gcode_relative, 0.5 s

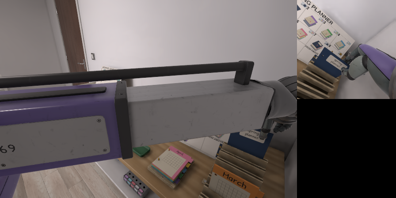R 835 -169 244, 18 6 -98, 93 30 19, 15, tips 15 33 121, 23 63 123, 6 63 123, -8 31 78, -18 32 70. Base. Camera 321 -305 517, 46 80 -38, 87 -49 1

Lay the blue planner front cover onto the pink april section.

G91 G1 X-0.6 Y-0.2 Z-0.3 A0.0 B0.0 C0.0 S5.4
M100 (thumb) -0.1 5.2 0.9
M100 (index) 0.0 -4.8 -0.5
M100 (middle) 0.4 -8.2 -0.3
